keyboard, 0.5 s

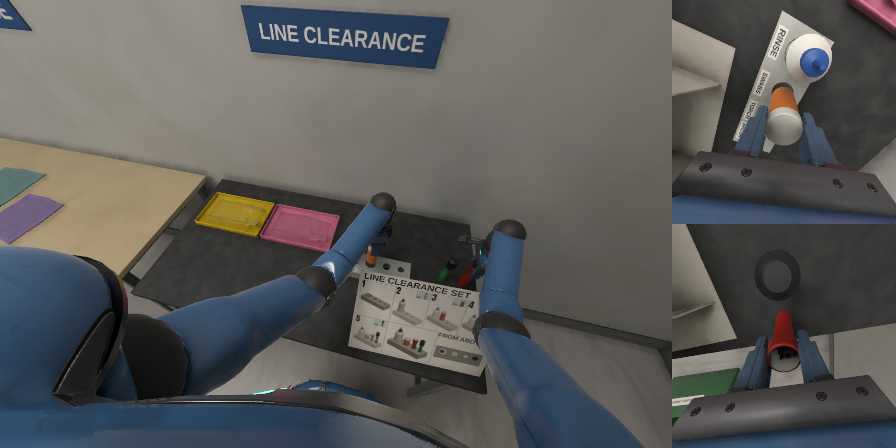R 486 779 410, 0 100 0, 25 0 97, 35. L 137 751 489, 0 100 0, -2 0 100, 40. Base. Camera 1750, 0 78 62, 100 0 0

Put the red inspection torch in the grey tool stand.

R> x5 L> f13 x3
